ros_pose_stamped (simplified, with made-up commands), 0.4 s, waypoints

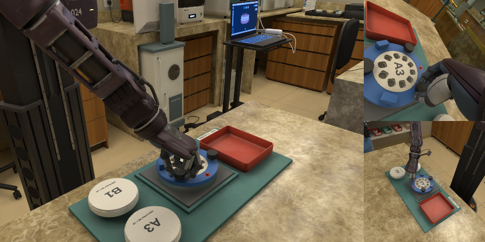R 511 -235 66, 0 0 -100, 94 35 0, 18, tips 14 24 104, 20 54 105, 5 54 105, -8 36 47, -18 35 43. Base. Camera 699 -678 427, -34 82 -45, 92 39 0
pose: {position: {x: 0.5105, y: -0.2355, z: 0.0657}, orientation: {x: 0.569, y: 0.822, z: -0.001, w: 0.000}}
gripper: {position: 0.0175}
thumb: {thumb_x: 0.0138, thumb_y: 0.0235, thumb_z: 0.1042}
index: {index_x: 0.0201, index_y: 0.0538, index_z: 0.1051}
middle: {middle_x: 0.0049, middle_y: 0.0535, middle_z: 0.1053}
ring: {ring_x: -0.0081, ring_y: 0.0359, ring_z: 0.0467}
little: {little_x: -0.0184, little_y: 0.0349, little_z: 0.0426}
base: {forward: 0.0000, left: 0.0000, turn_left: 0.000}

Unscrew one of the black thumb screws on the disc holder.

pose: {position: {x: 0.5102, y: -0.2366, z: 0.0658}, orientation: {x: 0.569, y: 0.822, z: -0.001, w: 0.000}}
gripper: {position: 0.0249}
thumb: {thumb_x: 0.0140, thumb_y: 0.0187, thumb_z: 0.1043}
index: {index_x: 0.0201, index_y: 0.0582, index_z: 0.1050}
middle: {middle_x: 0.0052, middle_y: 0.0579, middle_z: 0.1054}
ring: {ring_x: -0.0082, ring_y: 0.0355, ring_z: 0.0470}
little: {little_x: -0.0181, little_y: 0.0349, little_z: 0.0426}
base: {forward: -0.0001, left: 0.0003, turn_left: 0.000}
